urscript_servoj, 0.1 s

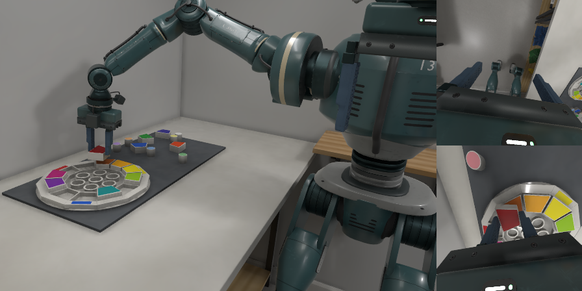R joints -1 114 -52 78 132 -49 121, 241 -701 859, 0 -6 -100, -36 93 -6, 41. L joints 122 16 -99 75 -60 98 -121, 478 51 1126, 0 0 -100, 0 -100 0, 110. Torso joints 352. Base. Camera 874 62 1215, -82 -48 -32, -52 85 7
servoj([-0.0178, 1.9974, -0.8994, 1.3553, 2.2967, -0.8634, 2.1053]) # right
rq_move(160) # right
servoj([2.1283, 0.2786, -1.7355, 1.3148, -1.0530, 1.7041, -2.1159]) # left
rq_move(0) # left
set_torso([0.352])
set_base([0.000, 0.000, 0.0000])

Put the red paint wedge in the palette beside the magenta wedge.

servoj([-0.2241, 1.8940, -0.5839, 1.1745, 2.1868, -0.9528, 2.3134]) # right
rq_move(182) # right
set_base([0.000, 0.000, -0.0002])
